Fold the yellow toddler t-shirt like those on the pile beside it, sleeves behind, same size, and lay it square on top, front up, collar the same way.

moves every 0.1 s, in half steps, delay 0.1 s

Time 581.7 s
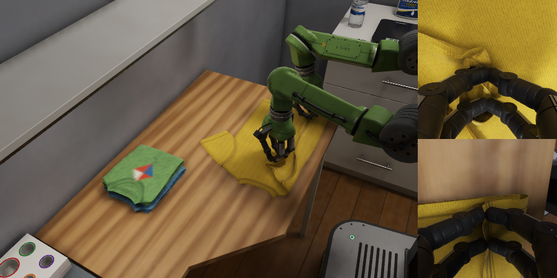C542 R575693491523597487584474452000t518492644i518506642m482507643r482493643e634630475 L540693444500600500440500580000t518505645i518496645m482496645r482504646e598629393

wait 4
L502498499
hold
hold
hold
L500498500
L497498503
L496500506
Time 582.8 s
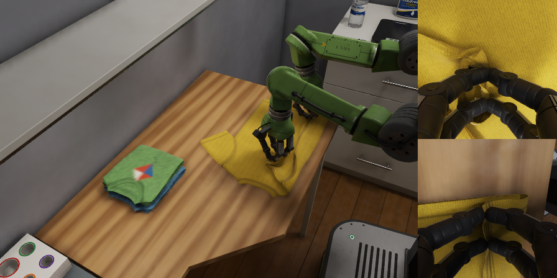C542 R575693491523597487584474452000t518492644i518506642m482507643r482493643e634630475 L539693445500600500440500580000t518505645i518496645m482496645r482504646e597628393

L494500508
L492500509
L491498510
L492500509
L491500510
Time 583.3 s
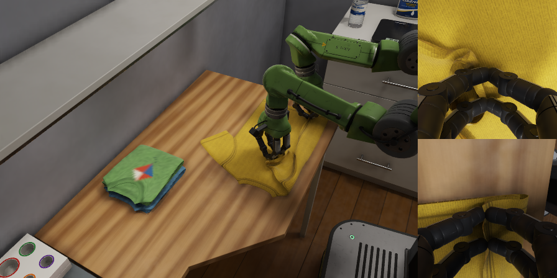C542 R575693491523597487584474452000t518492644i518506642m482507643r482493643e634630475 L537693447500600500440500580000t518505645i518496645m482496645r482504646e595628395

L491500510
L491500510
L491498510
L492498507
L492500507
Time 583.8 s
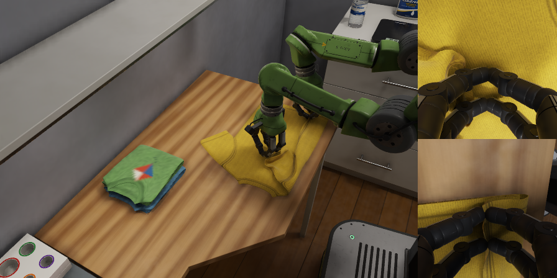C542 R575693491523597487584474452000t518492644i518506642m482507643r482493643e635630475 L534694450500600500440500580000t518505645i518496645m482496645r482504646e592627398

L492500507
L494500506
L496498506
hold
hold
